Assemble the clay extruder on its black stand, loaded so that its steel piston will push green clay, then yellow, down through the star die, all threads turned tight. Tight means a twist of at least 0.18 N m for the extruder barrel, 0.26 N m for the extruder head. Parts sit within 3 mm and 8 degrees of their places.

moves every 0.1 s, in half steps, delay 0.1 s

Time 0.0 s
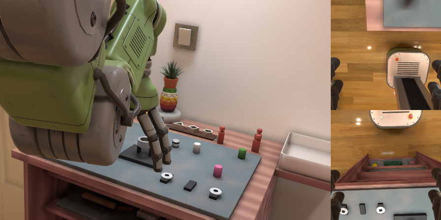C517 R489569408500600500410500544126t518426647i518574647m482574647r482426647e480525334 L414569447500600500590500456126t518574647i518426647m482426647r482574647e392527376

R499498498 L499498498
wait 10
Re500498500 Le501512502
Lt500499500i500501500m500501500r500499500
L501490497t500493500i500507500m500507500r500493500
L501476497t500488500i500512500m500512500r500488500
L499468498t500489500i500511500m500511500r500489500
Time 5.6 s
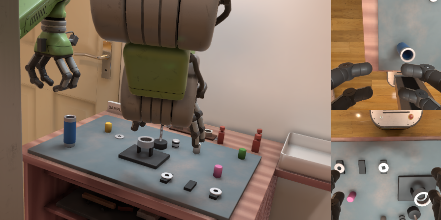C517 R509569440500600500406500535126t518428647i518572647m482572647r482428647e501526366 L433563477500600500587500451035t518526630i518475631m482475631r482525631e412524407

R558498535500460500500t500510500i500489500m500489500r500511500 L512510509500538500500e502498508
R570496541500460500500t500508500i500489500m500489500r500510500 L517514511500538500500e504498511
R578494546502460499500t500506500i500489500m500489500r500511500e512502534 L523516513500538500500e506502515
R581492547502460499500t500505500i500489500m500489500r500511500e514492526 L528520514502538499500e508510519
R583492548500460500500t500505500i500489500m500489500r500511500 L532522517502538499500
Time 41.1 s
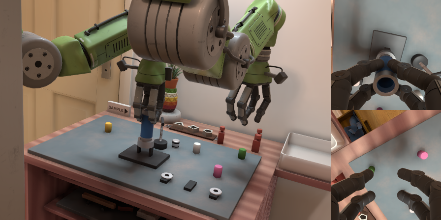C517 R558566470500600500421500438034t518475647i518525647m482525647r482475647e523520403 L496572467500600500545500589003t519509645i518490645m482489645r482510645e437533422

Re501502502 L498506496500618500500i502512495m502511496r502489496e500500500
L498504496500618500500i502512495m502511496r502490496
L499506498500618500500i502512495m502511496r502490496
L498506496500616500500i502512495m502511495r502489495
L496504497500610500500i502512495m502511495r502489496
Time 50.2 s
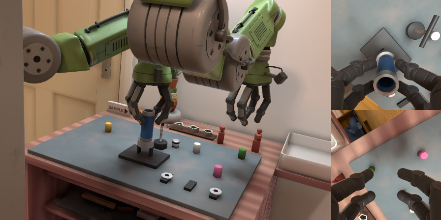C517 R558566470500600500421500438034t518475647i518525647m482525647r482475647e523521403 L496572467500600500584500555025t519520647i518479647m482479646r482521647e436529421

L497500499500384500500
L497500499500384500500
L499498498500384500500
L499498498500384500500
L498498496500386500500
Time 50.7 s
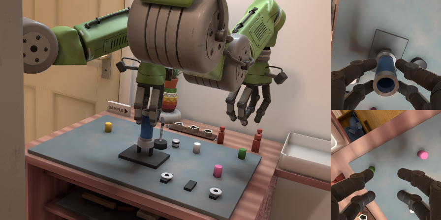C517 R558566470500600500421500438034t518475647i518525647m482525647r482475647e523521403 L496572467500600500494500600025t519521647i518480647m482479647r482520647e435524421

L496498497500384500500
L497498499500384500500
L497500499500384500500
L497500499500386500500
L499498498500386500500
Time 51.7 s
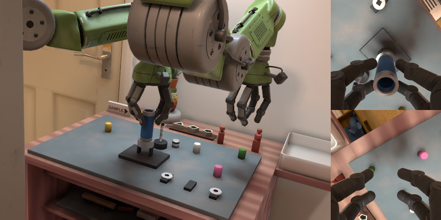C517 R558566470500600500421500438034t518475647i518525647m482525647r482475647e523521403 L496572467500600500416500446025t519521647i518480647m482479647r482520647e434513420

L499498498500384500500
L499500498500384500500
L498500496502392499500
L496498497502432499500
L497498499500472500500
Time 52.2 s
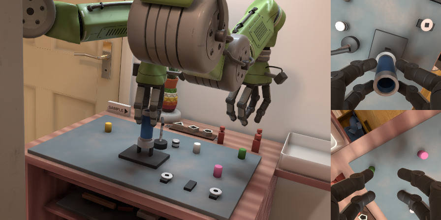C517 R558566470500600500421500438034t518475647i518525647m482525647r482475647e523521403 L496572467500600500499500400025t519521647i518480647m482479647r482520647e434509420

hold
hold
L499498498500506500500t500497500i500503500m500503500r500497500
L499498498502510499500t500495500i500505500m500505500r500495500
Re501498502 L496498497502510499500t500495500i500505500m500505500r500495500e500514500
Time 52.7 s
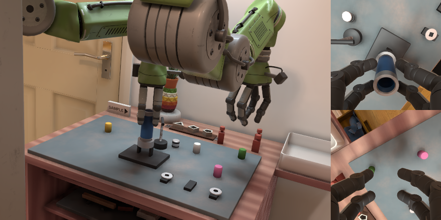C517 R558566470500600500421500438034t518475647i518525647m482525647r482475647e523521403 L496572467500600500502500400022t519519647i518481647m482481647r482519647e434508420

L496500497500510500500t500495500i500505500m500505500r500495500
L497500499500512500500t500495500i500505500m500506500r500495500
L499498498500520500500t500495500i500506500m500506500r500495500
L499498498500554500500t500499499i500503499m500502499r500498499
L499500498500592500500t500496498i500507497m500506497r500494497
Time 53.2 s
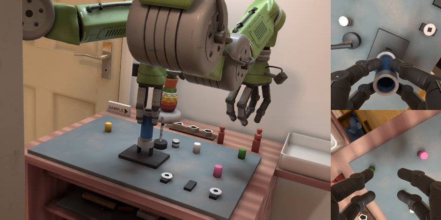C517 R558566470500600500421500438034t518475647i518525647m482525647r482475647e523520403 L496572467500600500487500401010t519512647i518486648m482487647r482513647e434511420

L497500499500612500500t500493496i500512494m500511494r500489494
L497502499500616500500t500491496i500514493m500514494r500485494
L499502498500616500500m500512495r500487495
L498502496500616500500t499492497i500513495
L498502496500616500500m500512495
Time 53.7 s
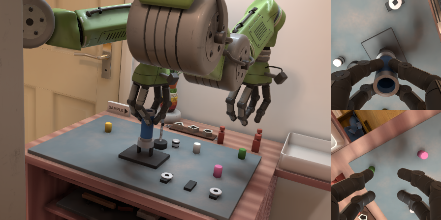C517 R558566470500600500421500438034t518475647i518525647m482525647r482475647e523520403 L496572467500600500410500457004t520510645i518489645m482490645r482510645e434515420

L496504497500616500500
L496504497500616500500
L496502497498616501500
L496502497498614501500
L496504497500616500500
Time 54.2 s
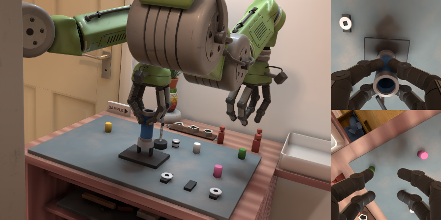C517 R558566470500600500421500438034t518475647i518525647m482525647r482475647e523520403 L496572467500600500418500557004t519510645i518490646m482490645r482510645e435519420

L496502497500616500500
L496502497500616500500
L497504499500616500500
L497502499500616500500
L497502499500616500500
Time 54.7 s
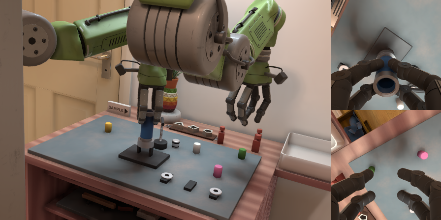C517 R558566470500600500421500438034t518475647i518525647m482525647r482475647e523520403 L496573467500600500508500600004t520510645i518490646m482490645r482510645e435523421

L497504499500616500500
L497502499502616499500
L497502499502614499500
L497502499500614500500
L499502498500612500500
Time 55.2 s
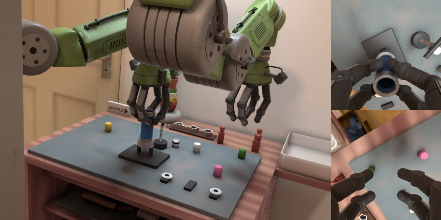C517 R558566470500600500421500438034t518475647i518525647m482525647r482475647e523520403 L496573467500600500590500544004t520510645i518490646m482490645r482510645e436528421

L499504498500596500500
L499502498500576500500
L499502498500564500500
L499504498500552500500
L499502498500530500500
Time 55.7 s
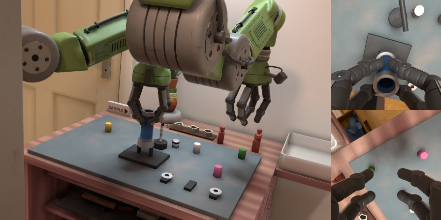C517 R558566470500600500421500438034t518475647i518525647m482525647r482475647e523520403 L496573467500600500596500471004t520510645i518490646m482490645r482510645e437533422

hold
hold
L499500498500494500500
L499498498500490500500t499496498i500509496m500508497r500492497
L499498498500490500500t499503500i500499499m500498500r500501500
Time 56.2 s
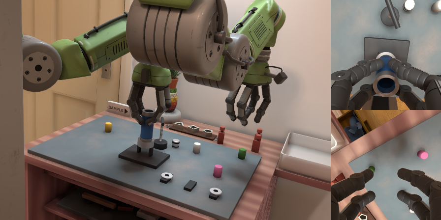C517 R558566470500600500421500438034t518475647i518525647m482525647r482475647e523520403 L496573467500600500593500465004t520510645i518490646m482490645r482510645e437534422

L499496498500490500500t499509501i500491501m500491501r500509501
L499496498500488500500t499510501i500490501m500490501r500511501
L499496498500478500500t499509501i500490501m500490501r500511501
L497498499500444500500t500504501i500495501m500495501r500506501
L497498499500408500500t500501500i500499500r500501500
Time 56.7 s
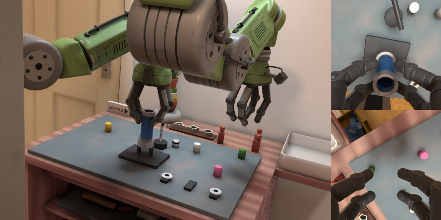C517 R558566470500600500421500438034t518475647i518525647m482525647r482475647e523520403 L496572467500600500598500479026t518521647i518479647m482480647r482521646e437533422

L497500499500388500500t500499500r500499500e499490498
L497498499500386500500m500501500
L497498499500384500500
L499498498500384500500
L498500496500384500500
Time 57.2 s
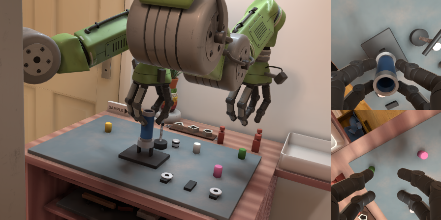C517 R558566470500600500421500438034t518475647i518525647m482525647r482475647e523520403 L496572467500600500570500571026t518521647i518479647m482479647r482521646e436529422

L499498498500384500500e498488496
L497500499500384500500
L497498499500386500500
L496500497500384500500
L499498498500384500500
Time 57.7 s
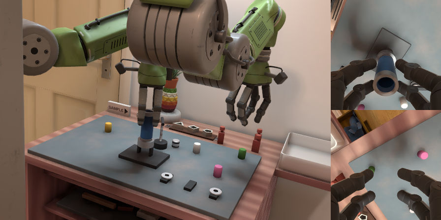C517 R558566470500600500421500438034t518475647i518525647m482525647r482475647e523520403 L496572467500600500474500597025t518521647i518479647m482479647r482521646e435525421

L499500498500386500500
L499498498500386500500e500488500
L497498499500384500500
L497498499500384500500
L497498499500384500500
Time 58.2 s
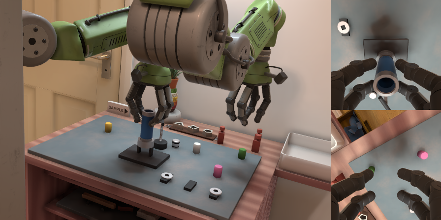C517 R558566470500600500421500438034t518475647i518525647m482525647r482475647e523520403 L496572467500600500403500526025t518521647i518479647m482479647r482521646e435521420

L498500496500384500500
L499500498500386500500
L497498499500386500500
L497498499500384500500e500488500
L497500499500384500500
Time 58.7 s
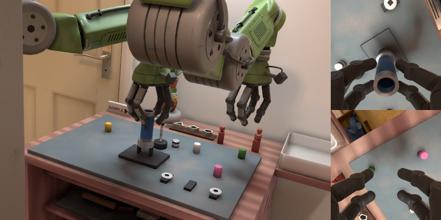C517 R558566470500600500421500438034t518475647i518525647m482525647r482475647e523520403 L496572467500600500429500430025t518521647i518479647m482479647r482521646e434516420

L499500498502384499500
L499498498502392499500
L498498496500430500500
L496498497
L497498499500496500500
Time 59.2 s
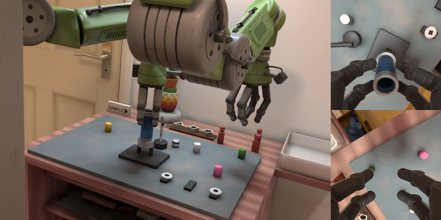C517 R558566470500600500421500438034t518475647i518525647m482525647r482475647e523520403 L496572467500600500504500400025t518521647i518479647m482479647r482521646e434512420

hold
Lt500497500i500503500m500504500r500498500
L499500498500504500500t500495500i500505500m500506500r500495500
L498500496500508500500t500495500i500505500m500506500
L496498497500510500500t500495500i500505500m500506500r500495500
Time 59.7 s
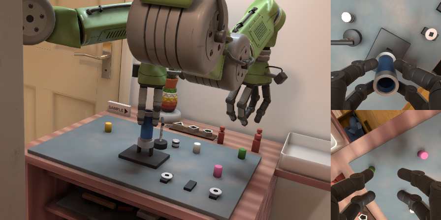C517 R558566470500600500421500438034t518475647i518525647m482525647r482475647e523520403 L496572467500600500501500400017t518516647i518483647m482484647r482517646e434513420

L497498499500510500500t500495500i500505500m500506500r500495500
L497498499500512500500t500495500i500505500r500495500
L499500498500514500500t500500499i500505500m500501499r500495500
L499500498500520500500t500496498i500506498m500507497r500495498
L499500498500526500500t500490496i500514494m500516493r500487494
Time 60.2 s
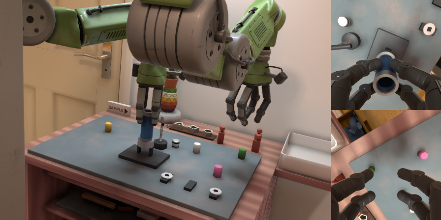C517 R558566470500600500421500438034t518475647i518525647m482525647r482475647e523520403 L496572467500600500489500401009t518513646i518487647m482488647r482512647e434513420

L499502498502532499500t500487495i500517491m500519491r500484492
L499504498502536499500i500516492
L498506496500538500500
L498508496498544501500t499489495i500517492m500518491r500483492
L498510496500570500500t499488494i500519490m500520490r500482491
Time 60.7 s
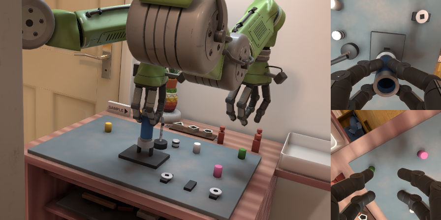C517 R558566470500600500421500438034t518475647i518525647m482525647r482475647e523520403 L496573467500600500457500410003t520509645i518489645m482492645r482510645e434515420

Re501498502 L498510496500598500500t499487493i500522489m500521489r500480490e501526502
L498510496498612501500t498487493m500521489
L497510495498616501500t498487494r500480490
L497510495498616501500
L495510496499618503500
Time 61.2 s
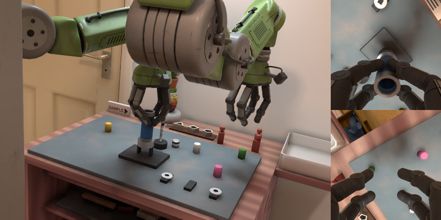C517 R558566470500600500421500438034t518475647i518525647m482525647r482475647e523520403 L496573467501600500401501484001t520507644i518490645m482494644r482510645e435519420

L495510496499616503500
L494508497498616501500
L495508498498616501500
L495510498501616502500
L495508498501616502500
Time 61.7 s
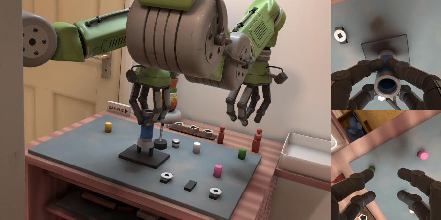C517 R558566470500600500421500438034t518475647i518525647m482525647r482475647e523520403 L496573467501600500436500577001t521507644i518490645m482494644r482509645e435523421

L495508498501616502500
L496508500500616500500
L496508500500616500500
L496508502501618502500
L496508502501616502500
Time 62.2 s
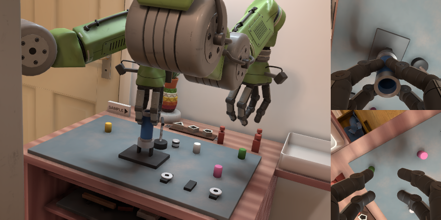C517 R558566470500600500421500438034t518475647i518525647m482525647r482475647e523520403 L496573466501600500535500594001t521507644i518490645m482494644r482509645e436527421

L496508502501616502500
L498508501500616500500
L498508501500616500500
L498508501500614500500
L500508500500606500500
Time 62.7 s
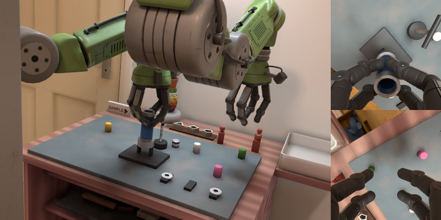C517 R558566470500600500421500438034t518475647i518525647m482525647r482475647e523520403 L496573466500600500598500518000t521506644i518490645m482494644r482509645e436531422

L500508500500596500500
L500508500500576500500
L502508499502556499500
L502508499502532499500
hold
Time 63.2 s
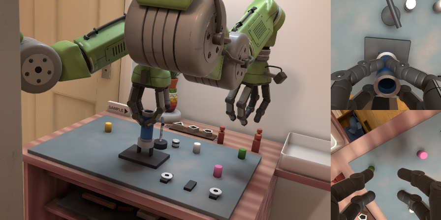C517 R558566470500600500421500438034t518475647i518525647m482525647r482475647e523520403 L495573467500600501591500459000t521506644i518490645m482494644r482509645e438537423

hold
hold
L502506499500496500500t498490496i500519491m500517492r500482492
L502502499500492500500t499500499i500508496m500505497r500493497
L502500499500490500500t499510502i500494501m500490502r500507501
L502498499500488500500t499514502i500490501m500485502r500511502
